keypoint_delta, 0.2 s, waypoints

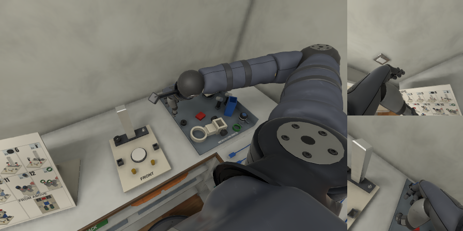R -12 465 418, 1 100 -1, -44 1 90, 26, tips 15 18 125, 15 75 126, 6 44 74, -10 40 66, -21 39 60. L -476 200 176, 0 100 0, 64 0 -76, 96, tips 15 12 123, 21 -106 124, 4 -106 125, -13 -107 122, -28 -104 102. Base. Head -40 50. Camera 644, 0 77 64, 100 0 0

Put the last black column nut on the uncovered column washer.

R553550545517500507511500513t500500500i500500500m500500500r500500500l500500500 L500501500 B500500499 E500499
